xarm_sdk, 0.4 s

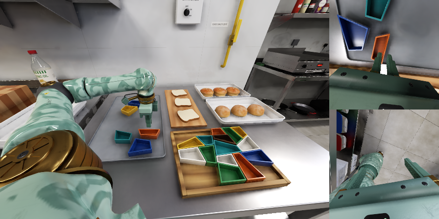R 348 -329 1088, 0 0 -100, -1 -100 0, 110. L 371 438 945, 0 -1 -100, 65 76 -1, 15. Base. Head 50 34. Camera 159 68 1305, 53 64 -56, 77 -64 0
right.set_servo_cartesian([347.6, -328.8, 1087.6, 180.0, -0.1, -0.4])
right.set_gripper_position(850)
left.set_servo_cartesian([370.8, 437.6, 945.1, -179.7, 0.6, 139.5])
left.set_gripper_position(117)
base.move(0.0, 0.0, 0.0)
head.move(50.3, 33.9)

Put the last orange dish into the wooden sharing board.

right.set_servo_cartesian([348.1, -328.8, 1087.5, 179.9, -0.1, -0.4])
left.set_servo_cartesian([369.9, 439.0, 941.3, -179.6, 0.2, 139.5])
base.move(0.2, 0.2, 0.0)
